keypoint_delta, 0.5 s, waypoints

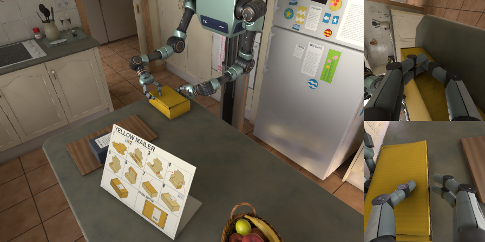R -192 848 1306, 51 64 -57, -78 6 -62, 31, tips 0 -26 145, 12 23 146, -12 21 146. L -53 892 1385, -67 48 57, 37 88 -31, 0, tips 0 4 145, 12 -4 146, -12 -5 146. Base. Camera 942, -3 63 78, 100 4 0

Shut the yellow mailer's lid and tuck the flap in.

R505515503488506491481493485t500500501i500503500m500503501 L503500503t500499500i500501500m500501499 B500500500
